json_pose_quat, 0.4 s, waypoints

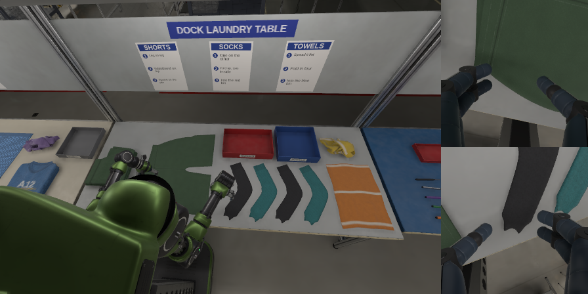R 378 -346 131, -4 -27 -96, -13 -95 28, 58, tips 0 -38 146, 12 37 147, -12 37 147. L 476 139 143, -1 7 -100, 13 -99 -7, 57, tips 0 38 146, 12 -37 147, -12 -37 147. Base. Camera -15 -405 1248, 55 9 -83, 8 -100 -5
{"right": {"position": [0.378, -0.346, 0.131], "rotation": [0.140, 0.988, -0.067, -0.009], "gripper": 0.058, "thumb": [0.000, -0.038, 0.146], "index": [0.012, 0.037, 0.147], "middle": [-0.012, 0.037, 0.147]}, "left": {"position": [0.476, 0.139, 0.143], "rotation": [0.037, -0.997, -0.065, 0.005], "gripper": 0.057, "thumb": [0.000, 0.038, 0.146], "index": [0.012, -0.037, 0.147], "middle": [-0.012, -0.037, 0.147]}, "base": [0.000, 0.000, 0.000]}

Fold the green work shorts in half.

{"right": {"position": [0.361, -0.283, 0.128], "rotation": [0.087, 0.946, -0.311, -0.025], "index": [0.012, 0.037, 0.146], "middle": [-0.012, 0.037, 0.146]}, "left": {"position": [0.470, 0.184, 0.137], "rotation": [0.029, -0.951, -0.308, 0.010], "gripper": 0.058}}
